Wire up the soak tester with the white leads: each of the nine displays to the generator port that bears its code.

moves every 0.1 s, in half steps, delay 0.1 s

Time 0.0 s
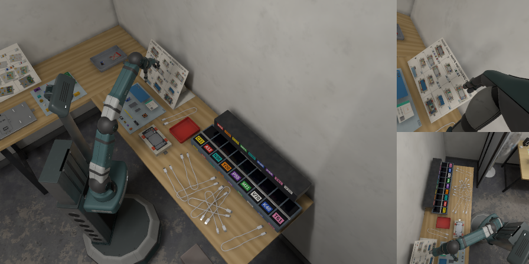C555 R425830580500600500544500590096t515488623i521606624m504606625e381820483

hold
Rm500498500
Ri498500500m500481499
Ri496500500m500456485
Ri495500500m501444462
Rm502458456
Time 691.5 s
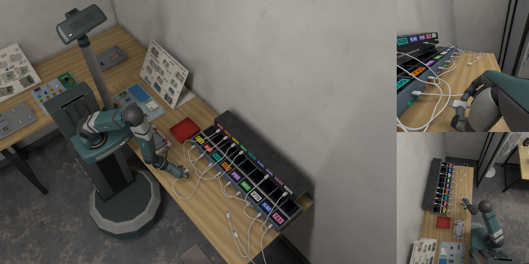C555 R475909464557574536554500416004t518532607i518559608m506545563e419784470

R608476497502496499500
R614484497502496499500t500509495i502491495
R615486499502496499500t500510494i502489494
R614486500502496499500t500512493i502488493
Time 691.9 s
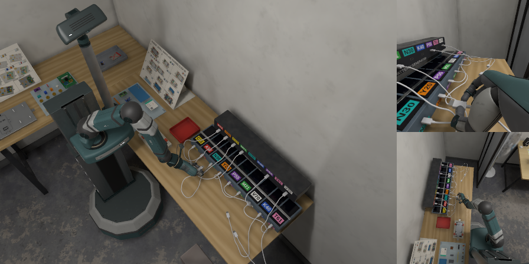C555 R497903464556573539556500417004t518532607i518559608m506545563e419783473

R614486500500496497500t501513493i503487492
R612486501500496497500t501515492i503485491
R613488503502496499500
R613488503
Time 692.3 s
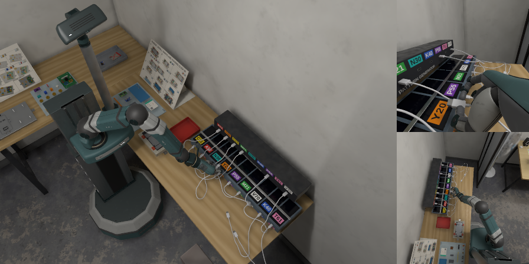C555 R520900464556572541559500419004t518533607i525558608m506545563e424790474

R613488506502496499500t502515491
R612488507500496497500
R606490509500496497500
R589496510
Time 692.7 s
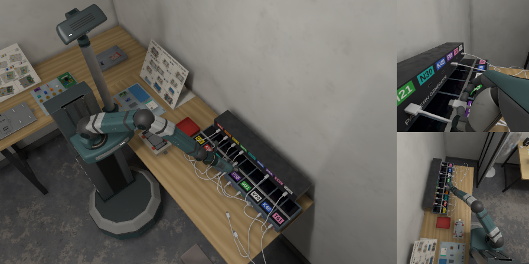C555 R547897467555572543561501421004t517533607i520559608m506545563e432807476

R565502514500498497500
R539504512500498497500
R519504508
R507504502t503513492i501486491m500501499
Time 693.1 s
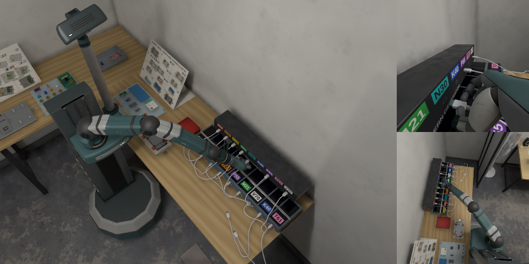C555 R558897470554571545563501422004t517533607i520559608m506545563e435816477

Rt502509495i500490494
Rt502506497i499492496
hold
Rt501507496
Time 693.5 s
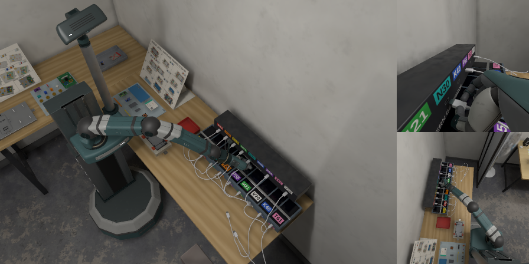C555 R559897470554571545563501422005t519533607i518559608m506546562e435818477

Ri501493496
hold
hold
R501498502495496504500t500508496i502492496
R503496503494494508500i502491495
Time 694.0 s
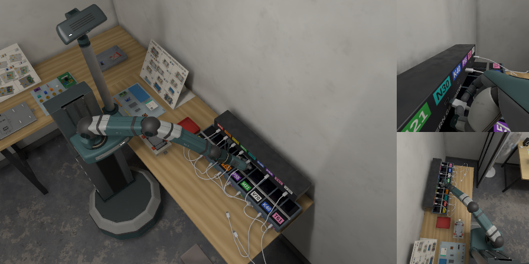C555 R559897470555571545563501422005t519532607i518559608m506546562e435818477

R504494505492492509500t500509495
R504494505492492506500
R505496503495496504500
R505500503498498501500
